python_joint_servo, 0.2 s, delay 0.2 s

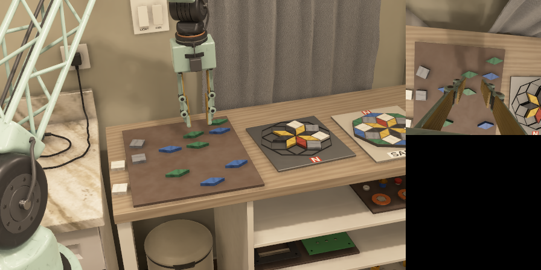R joints -35 47 96 -1 36 -28, 712 477 83, 2 0 -100, 90 -44 2, 49. Torso joints 151. Camera -43 -733 792, 47 74 -48, 83 -56 -6
arm.servo_j([-0.614, 0.820, 1.670, -0.016, 0.637, -0.493])
arm.gripper.move(0.049)
torso.move(0.151)

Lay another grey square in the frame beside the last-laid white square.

arm.servo_j([-0.726, 0.782, 1.774, 0.007, 0.580, -0.202])
